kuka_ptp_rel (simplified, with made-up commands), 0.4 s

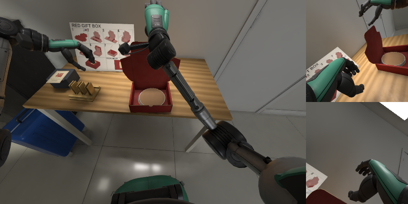R joints 47 11 -34 110 -35 -54 47, 656 -60 1115, 91 -3 -41, 41 -1 91, 63, tips 15 8 124, 21 86 125, 4 85 125, -12 86 121, -28 88 109. L joints 61 34 -15 74 80 -83 -33, 632 229 971, 4 -33 -94, -65 71 -28, 37, tips 15 -21 125, 21 -72 125, 4 -73 125, -13 -73 122, -27 -75 109. Torso joints 203. Base. Camera 158 -10 1245, 63 -9 -77, -12 -99 2

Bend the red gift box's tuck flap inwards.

R: PTP_REL {A1 0.05, A2 -0.07, A3 0.04, A4 0.03, A5 0.03, A6 -0.04, A7 -0.09}
R: GRIP(62.6)
L: PTP_REL {A1 0.13, A2 -1.22, A3 -2.04, A4 3.66, A5 -3.83, A6 4.24, A7 20.93}
L: GRIP(36.9)
